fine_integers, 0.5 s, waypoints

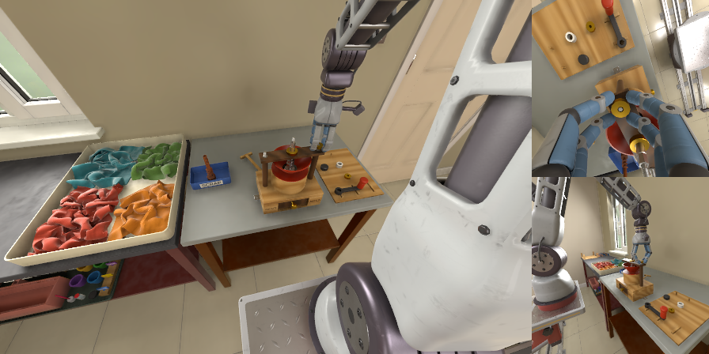R 730 -90 231, 0 0 -100, -93 37 0, 15, tips 18 -15 147, 18 16 147, -18 16 147, -18 -16 147. Camera 304 174 583, 67 -14 -73, -21 -98 0
73038,-8971,23076,17636,-25969,-24,1526,1832,-1527,14690,1842,1598,14664,-1842,1605,14689,-1842,-1601,14661

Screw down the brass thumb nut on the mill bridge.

73040,-8971,23078,10991,-29408,-31,0,1831,-586,14693,1842,686,14671,-1842,715,14700,-1842,-698,14668
